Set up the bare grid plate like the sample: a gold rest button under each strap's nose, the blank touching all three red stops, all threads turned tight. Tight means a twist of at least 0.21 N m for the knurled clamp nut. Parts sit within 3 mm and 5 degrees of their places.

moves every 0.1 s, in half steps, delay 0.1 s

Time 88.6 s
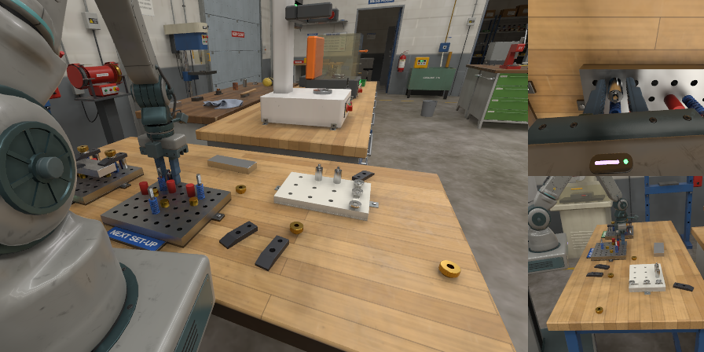C525 R435576404500600500595500470029e441444354

R499430498
R506410500
R537412501
R574432502
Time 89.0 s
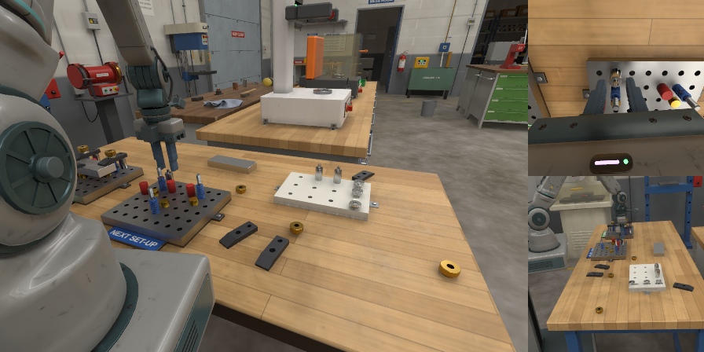C525 R436561404500600500596500470029e443436344

R607460505
R622478505500500500503
R628490505
R628494505
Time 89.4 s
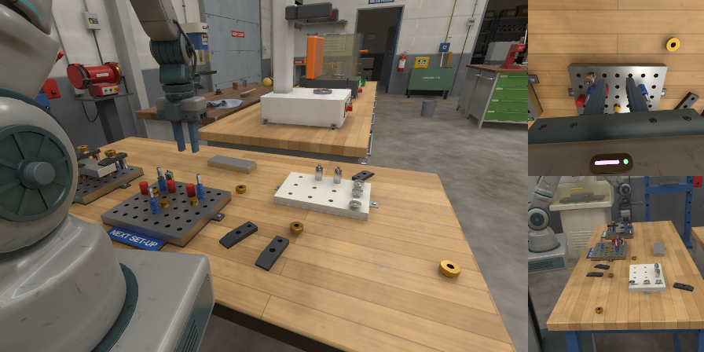C525 R457554405500600500596500470032e453434341

R628498505
R628500505
R628502505
R628506505
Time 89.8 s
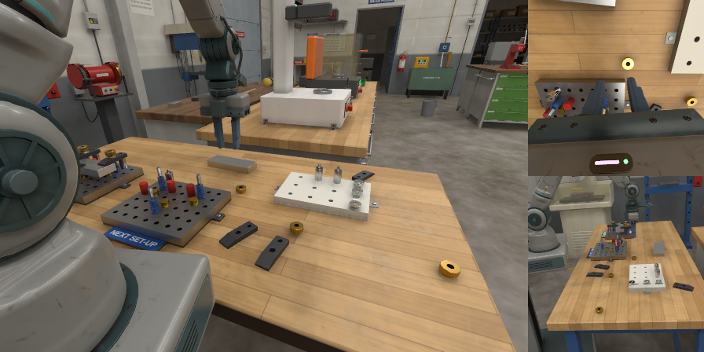C525 R482553406500600500596500470032e464437343

R628508505
R626510506
R626512506499500498500
R626518506e570542516
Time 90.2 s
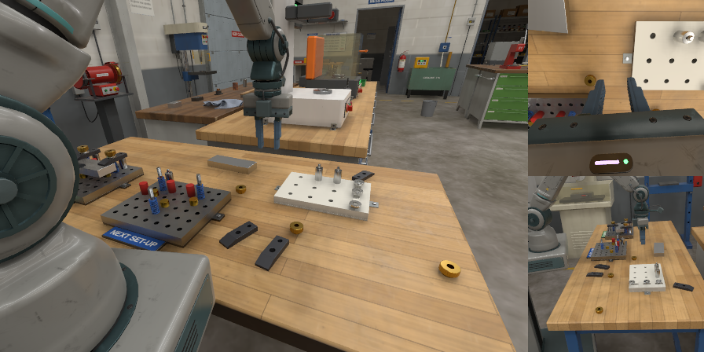C525 R507555407499600500596501470032e476443346

R622524505
R610530503
R580534502
R550534502
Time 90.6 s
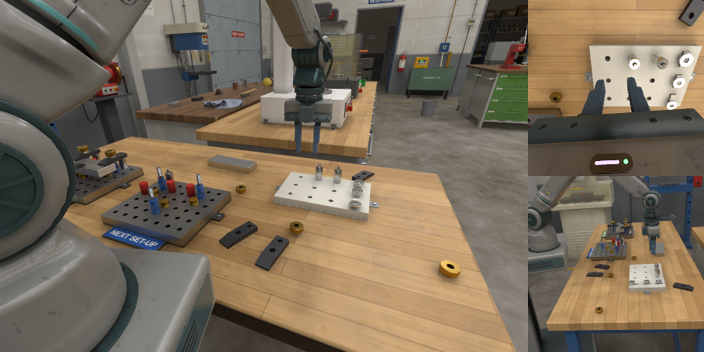C525 R531560409500600500596500470032e489453349

R522522502
hold
hold
hold
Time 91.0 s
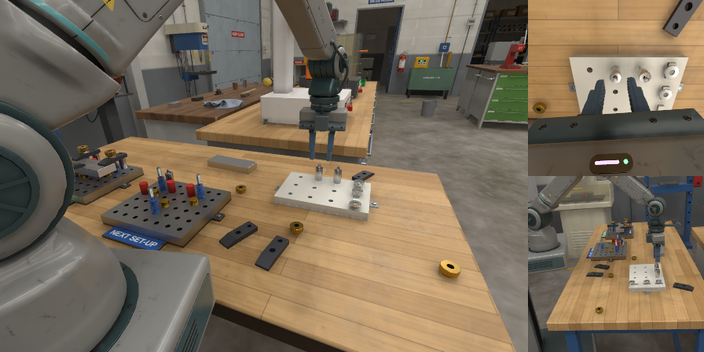C525 R535564409500600500596500470032e491455350

hold
R500520500
R500540500
R500554500
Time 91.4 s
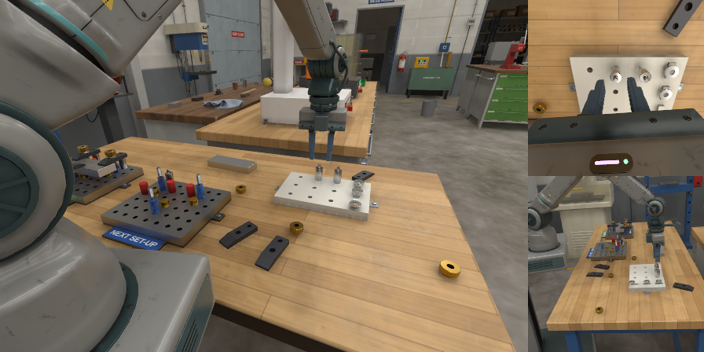C525 R535566409500600500596500470032e492457351

R500550500
R500542500
R500534500
R501520502
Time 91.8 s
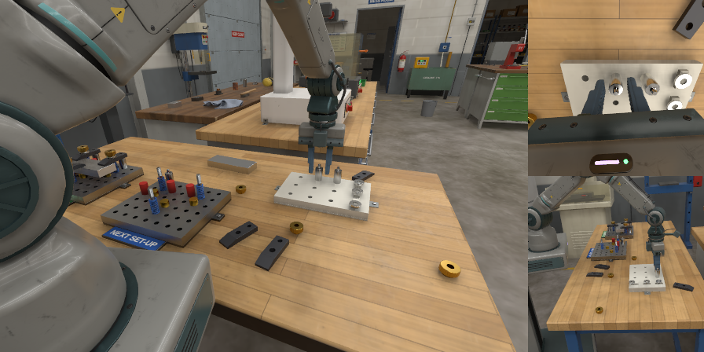C525 R535576409500600500596500470032e494462354

R500508500
hold
R499500498500500500468
R500500500
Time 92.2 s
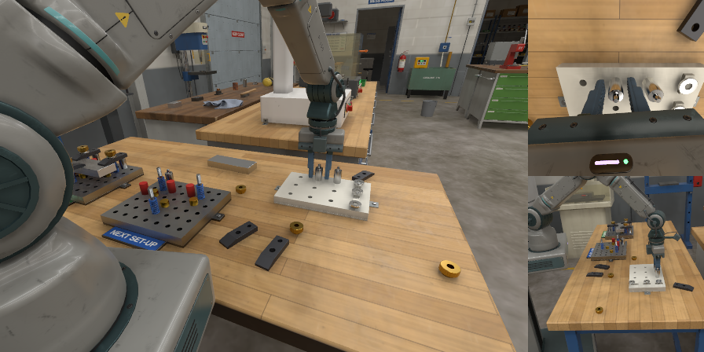C525 R535577409500600500596500470032e494462354

hold
hold
R500496500
R500482500
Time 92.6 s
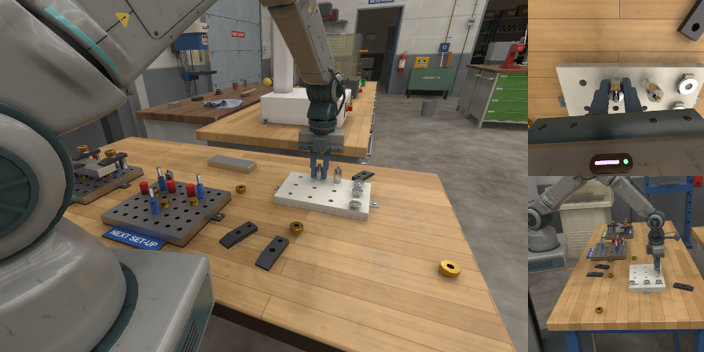C525 R535577409500600500596500470019e494462354

R500462500
R495438498
R485426495
R451436489
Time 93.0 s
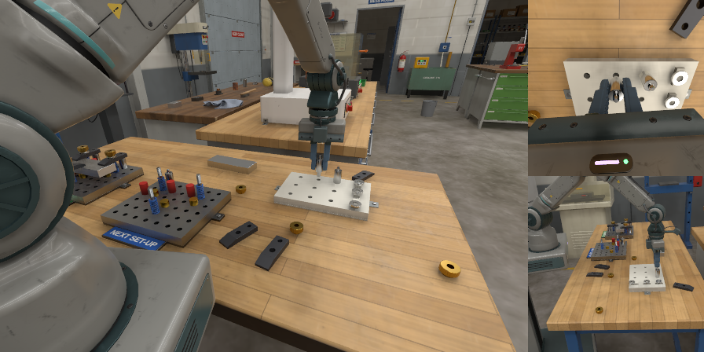C525 R534567409500600500596500470019e491456351

R415456483
R389476478
R384484475
R383492474
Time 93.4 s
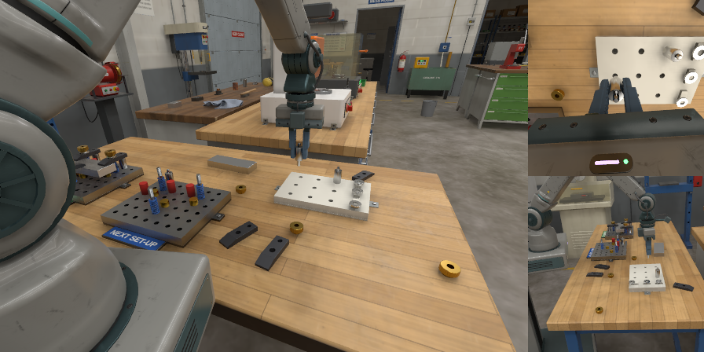C525 R515561404501600500596499470019e480445346

R384496475
R384502475
R386504475
R385508473
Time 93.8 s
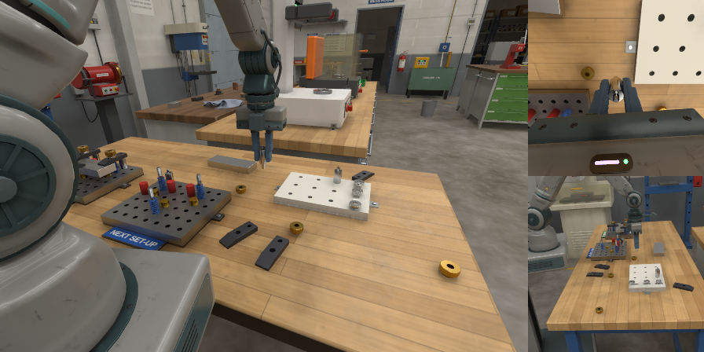C525 R492561399501600500596499470019e468438343

R384512475
R386520477
R393526478501500502500
R418532482
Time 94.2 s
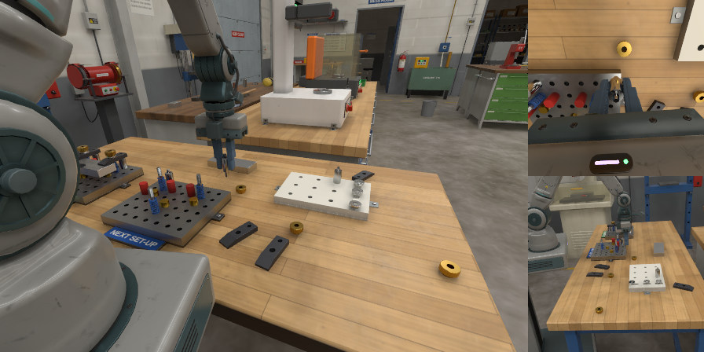C525 R469564394501600500596499470019e458435342

R446534488
R476524494
hold
hold
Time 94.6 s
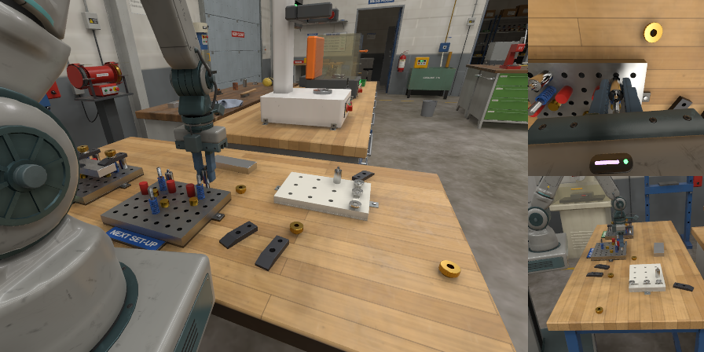C525 R462569392500600500596500470019e455436344

hold
hold
R500506500
R500514500
R500518500
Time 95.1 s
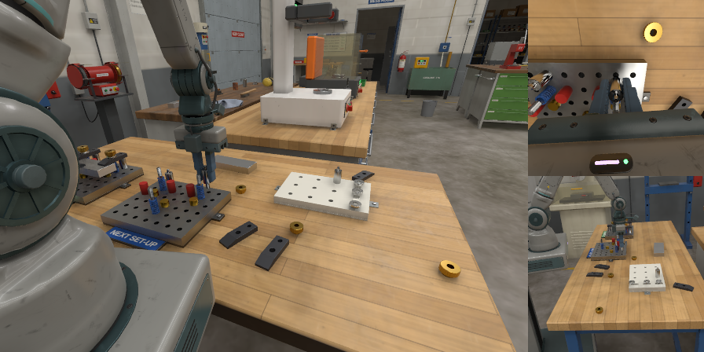C525 R462570392500600500596500470019e455437345

R500516500
R500514500
R500510500
R500506500
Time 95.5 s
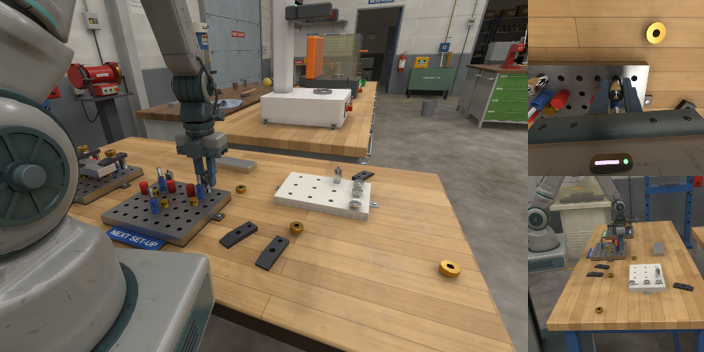C525 R462573392500600500596500470019e456439348

hold
hold
hold
R500506500
R500510500
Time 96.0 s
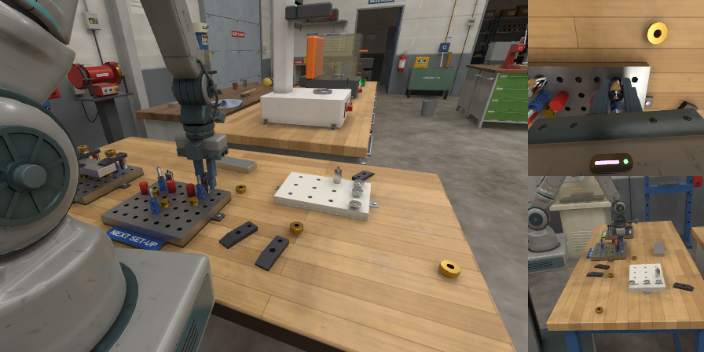C525 R462574392500600500596500470019e456439348

R500514500
R500510500500500500510
R500506500
hold
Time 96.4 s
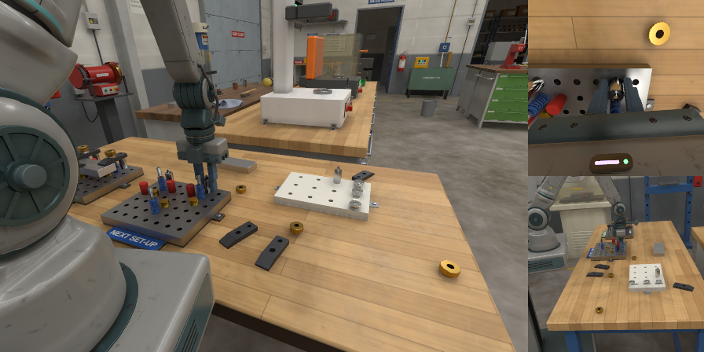C525 R462576392500600500596500470029e456440350

hold
R500496500
R500478500
R499456498
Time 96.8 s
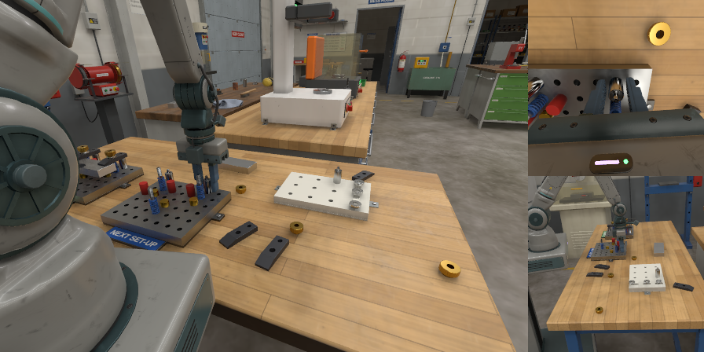C525 R462575392500600500596500470029e456440349

R499424498
R506404500
R540412504
R576438510
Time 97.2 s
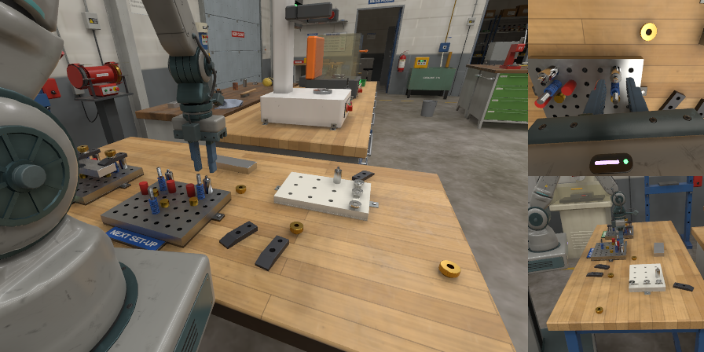C525 R465558392500600501596500470029e455432337

R606466516498498501500
R615480516500496500503
R619492515
R621496514499496498500
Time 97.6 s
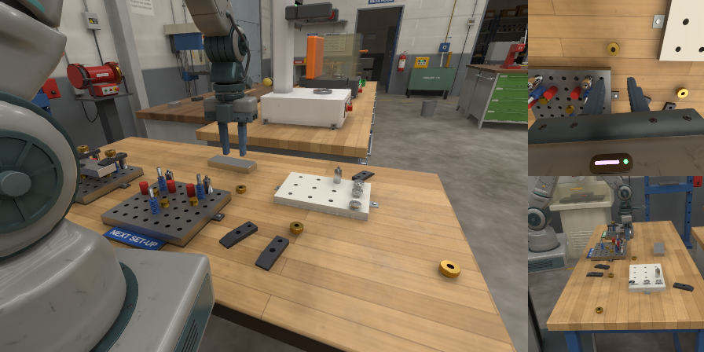C525 R486553396500600501596500472032e464433336

R621500514
R620502517500496500500
R620506517500496500500
R619510515500496500500
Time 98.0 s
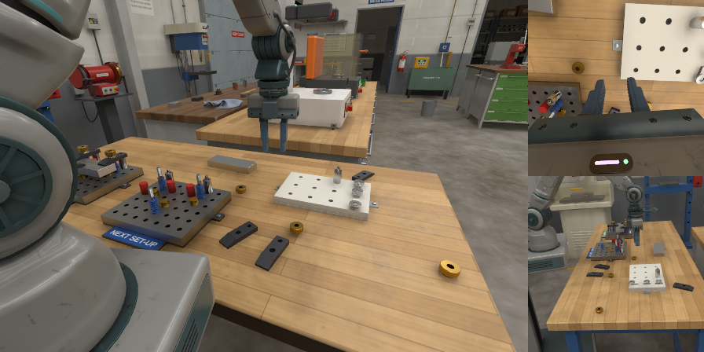C525 R510554399499600500597500475032e475439341

R619512515499496498500
R619516515501496497500
R617522516
R608530515500498500500
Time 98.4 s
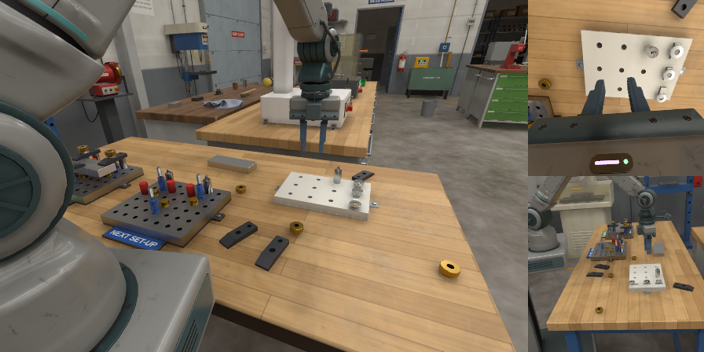C525 R534557402500600500597500477032e488449345

R583536511500498500500
R554538507
R525524503502498499500
hold
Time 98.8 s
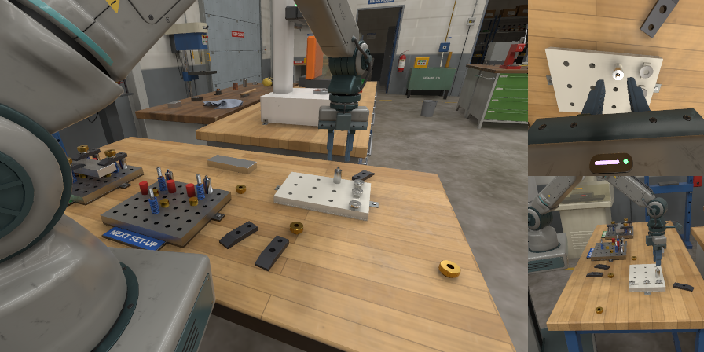C525 R547564404499600500598500479032e497458349

R500500500
hold
hold
R498520501
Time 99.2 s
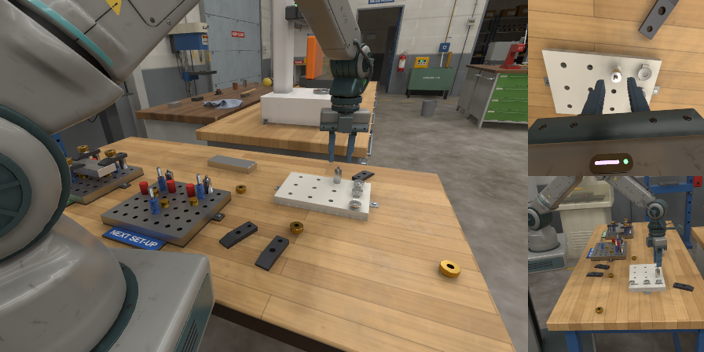C525 R547564404500600500598500479032e497458348

R498540501
R499554503
R501550502
R500544500
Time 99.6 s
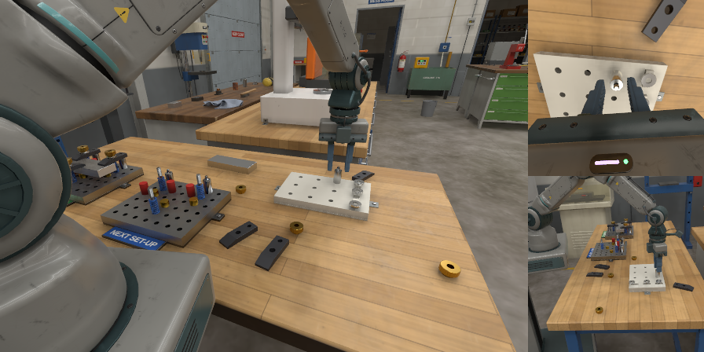C525 R546573404500600500598500479032e499462351

R500534500
R500520500
R500508500
hold
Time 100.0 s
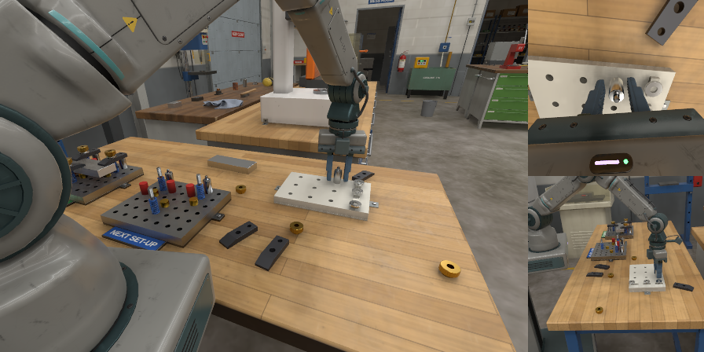C525 R546577404500600500598500479032e500465352

R500500500500500500468
hold
hold
hold
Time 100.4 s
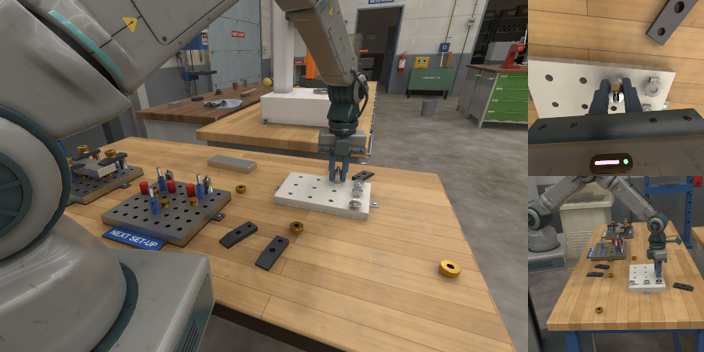C525 R546578404500600500598500479019e500465352

R500496500
R500480500
R499460498
R497436497
R487420494
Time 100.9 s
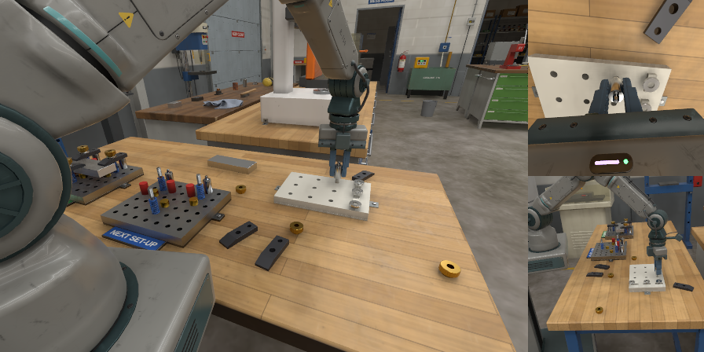C525 R546571404500600500598500479019e498461350

R458418486500498500500
R426428474500496500500
R401446465500496500500
R393458461498496501500
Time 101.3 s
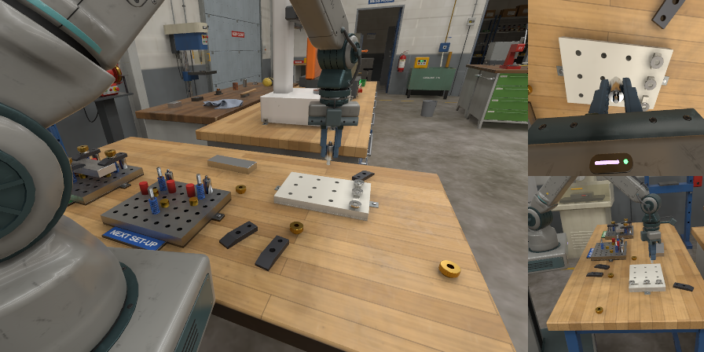C525 R534556400500600501598500481019e488447343

R389470461498496501500
R387474461498496501500
R386478459500494500500
R386482459
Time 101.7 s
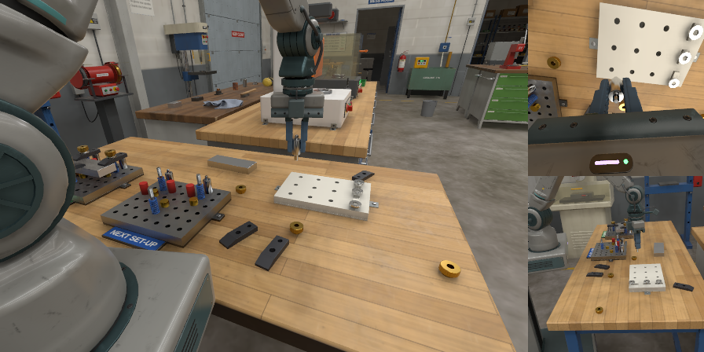C525 R512551392501600500599499484019e475435335

R386486459501496502500
R386486459499496503500
R386488459498494501500
R386490459
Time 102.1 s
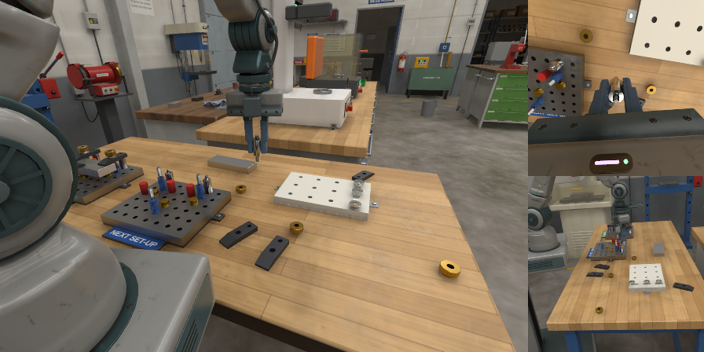C525 R489548383500600500599500487019e463428326

R385492460498496501500
R386494459501496502500
R386496459501496502500
R386498459501496502500
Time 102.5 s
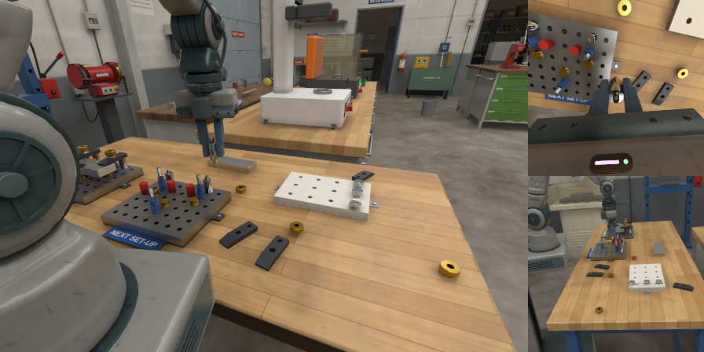C525 R467547375500600501599500490019e453423316

R385502460498494501500
R385506460
R386514459500496500500
R396526462501496502500
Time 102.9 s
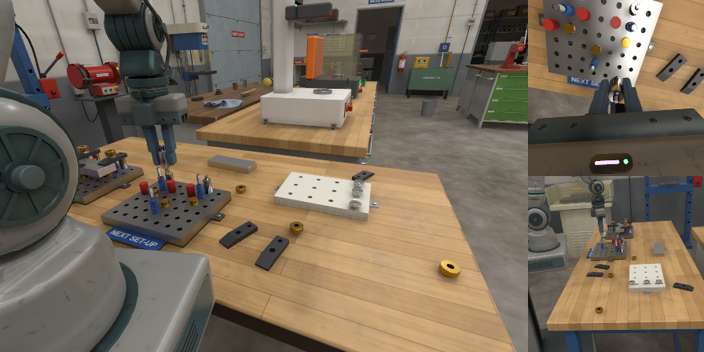C525 R444548367501600500600499493019e447422310

R431560475501496502500
R469590490499496503500
R494596500
R499578503
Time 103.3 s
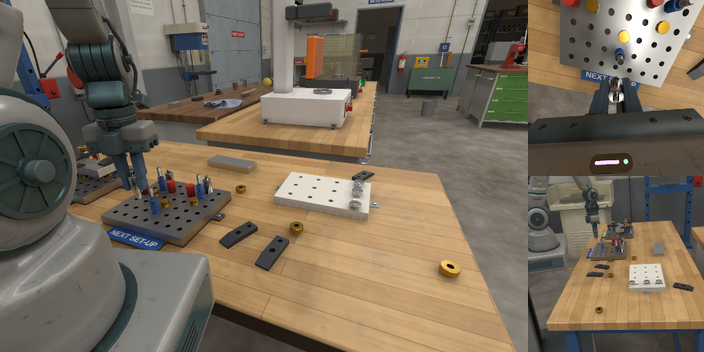C525 R435563363500600499600500495019e445426325

R499542498502498499500
hold
hold
hold
